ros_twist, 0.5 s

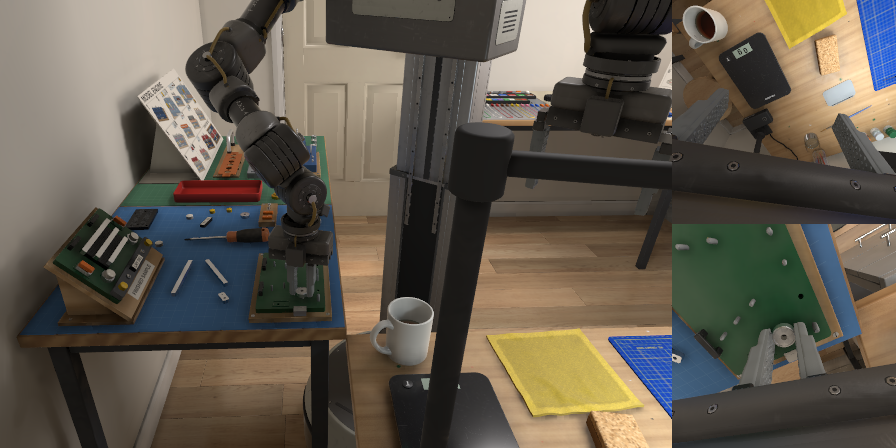R 414 -15 45, 0 0 -100, -41 91 0, 22. L 398 412 363, 0 0 -100, 0 100 0, 110. Camera 998 479 590, -72 -51 -47, -59 81 2

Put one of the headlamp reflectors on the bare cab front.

right_twist: {linear: {x: 0.000, y: 0.000, z: -0.019}, angular: {x: 0.00, y: 0.00, z: 0.00}}
right_gripper: {position: 0.000}
left_twist: {linear: {x: 0.000, y: 0.000, z: 0.000}, angular: {x: 0.00, y: 0.00, z: 0.00}}
left_gripper: {position: 0.110}
